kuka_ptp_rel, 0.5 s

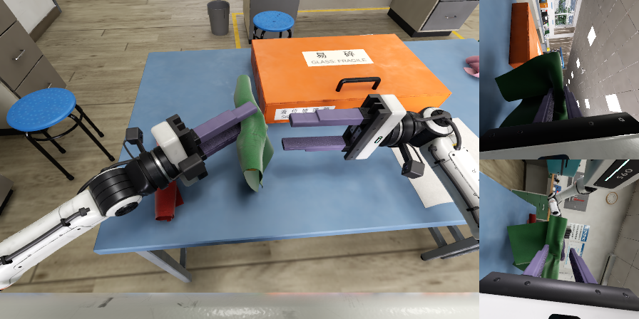R joints 19 38 -17 96 -48 77 -168, 412 -96 158, -8 100 4, 0 -4 100, 53. L joints 16 41 -46 125 24 -7 -71, 450 -18 161, 57 -82 8, -1 9 100, 24. Torso joints 300. Base. Head 0 55. Camera 142 0 459, 57 0 -82, 0 -100 0

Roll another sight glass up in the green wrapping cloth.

R: PTP_REL {A1 -0.06, A2 -0.05, A3 -0.05, A4 0.19, A5 -0.09, A6 -0.17, A7 0.06}
L: GRIP(16.6)
